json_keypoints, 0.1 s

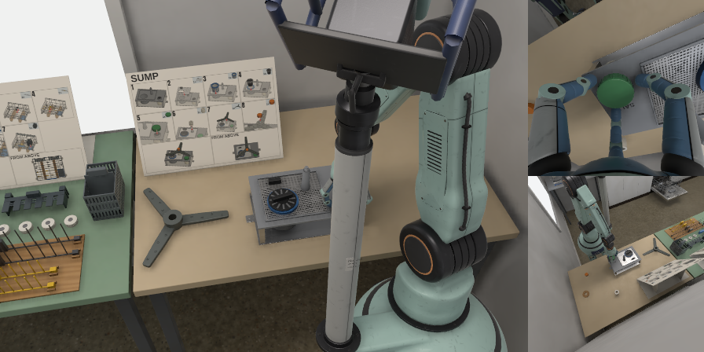R 262 86 94, 0 0 -100, 80 60 0, 64, tips 0 -40 147, 35 20 147, -35 20 147. Base. Camera -504 406 1066, 67 -10 -74, -17 -99 -2
{"arm": {"points": [262.1, 86.3, 213.7, 228.0, 61.2, 93.9, 295.1, 111.1, 93.6], "thumb": [0.0, -39.7, 146.9], "index": [34.6, 19.7, 146.8], "middle": [-34.7, 19.9, 146.6]}, "base": [0.0, 0.0, 0.000]}

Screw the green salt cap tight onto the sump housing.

{"arm": {"points": [262.0, 86.5, 213.7, 245.2, 50.9, 93.9, 278.0, 121.6, 93.6], "thumb": [0.0, -33.7, 146.9], "index": [29.6, 17.7, 146.8], "middle": [-30.7, 18.0, 146.6]}, "base": [0.0, 0.1, 0.000]}
